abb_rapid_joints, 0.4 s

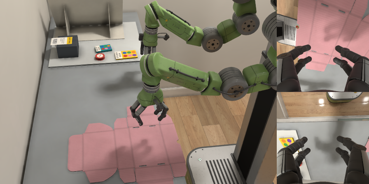R joints 6 -19 64 80 103 164 8, 465 -249 113, 10 -5 -99, -1 100 -5, 79, tips 18 -49 147, 18 46 147, -18 46 147, -18 -46 147. L joints -3 -11 74 52 120 148 -42, 518 175 113, 4 -1 -100, 96 26 4, 63, tips 18 39 141, 18 -40 142, -18 -40 142, -18 38 139. Torso joints 710. Base. Camera 668 1069 987, -9 -77 -63, -99 12 0
T_ROB_R: MoveAbsJ [6.2,-19.4,63.6,80.0,102.9,164.2,7.5], vmax, fine, tool0;
T_ROB_R: g_MoveTo 79.2;
T_ROB_R: Set_thumb [18.4,-49.3,146.8];
T_ROB_R: Set_index [18.4,45.9,147.1];
T_ROB_R: Set_middle [-18.4,45.7,147.0];
T_ROB_R: Set_ring [-18.4,-45.9,147.1];
T_ROB_L: MoveAbsJ [-2.8,-10.6,74.1,51.6,119.9,148.3,-42.4], vmax, fine, tool0;
T_ROB_L: g_MoveTo 62.9;
T_ROB_L: Set_thumb [18.4,39.4,141.0];
T_ROB_L: Set_index [18.4,-39.6,141.8];
T_ROB_L: Set_middle [-18.4,-39.5,141.8];
T_ROB_L: Set_ring [-18.4,37.8,139.2];
Set_torso [710.1];
Set_base [0.0,0.0,0.0];

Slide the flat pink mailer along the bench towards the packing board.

T_ROB_R: MoveAbsJ [-1.9,-14.1,58.3,80.6,101.5,164.0,14.5], vmax, fine, tool0;
T_ROB_R: g_MoveTo 64.0;
T_ROB_R: Set_thumb [18.4,-40.5,146.8];
T_ROB_R: Set_index [18.4,34.7,146.0];
T_ROB_R: Set_middle [-18.4,34.5,145.8];
T_ROB_R: Set_ring [-18.4,-34.7,146.0];
T_ROB_L: MoveAbsJ [4.2,-10.8,70.4,57.6,120.2,148.0,-31.5], vmax, fine, tool0;
T_ROB_L: g_MoveTo 51.7;
T_ROB_L: Set_thumb [18.4,35.4,135.0];
T_ROB_L: Set_index [18.4,-31.7,130.3];
T_ROB_L: Set_middle [-18.4,-31.7,130.3];
T_ROB_L: Set_ring [-18.4,30.3,130.2];
Set_base [-0.1,0.2,0.0];
